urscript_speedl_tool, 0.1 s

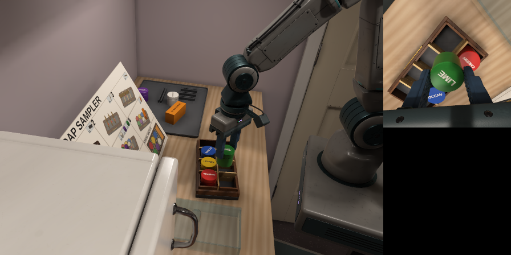R 130 534 654, -1 100 0, -72 0 -70, 44. Camera 1521, 4 58 81, 100 -7 0

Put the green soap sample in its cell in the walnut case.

speedl(in_tool([0.049, 0.005, 0.054, 0.00, 0.00, 0.00]), a=5)
rq_move(167)
